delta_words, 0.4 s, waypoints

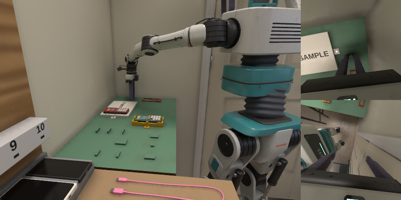R 418 -116 1115, 12 99 0, 9 -1 100, 128. L -123 374 1223, 0 100 0, 16 0 99, 22. Base. Camera 388, 0 30 95, 100 0 0

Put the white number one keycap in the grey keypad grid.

L down 1 tipaway 0 close 11 B500500500
